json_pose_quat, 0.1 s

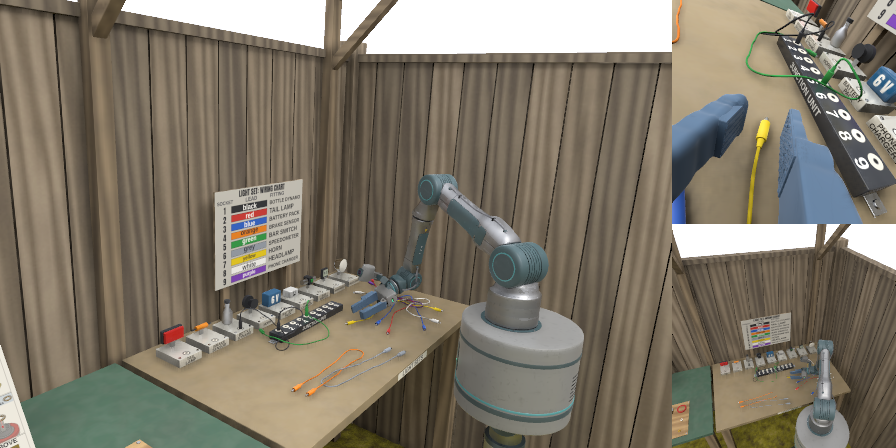R 575 -50 890, 48 80 -36, 88 -47 12, 34. Base. Camera -196 1503 1619, 48 -85 -23, -87 -50 5
{"arm": {"position": [0.575, -0.050, 0.890], "rotation": [0.248, -0.690, -0.452, -0.508], "gripper": 0.034}, "base": [0.000, 0.000, 0.000]}

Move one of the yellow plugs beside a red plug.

{"arm": {"position": [0.575, -0.045, 0.886], "rotation": [0.247, -0.692, -0.449, -0.510], "gripper": 0.016}}
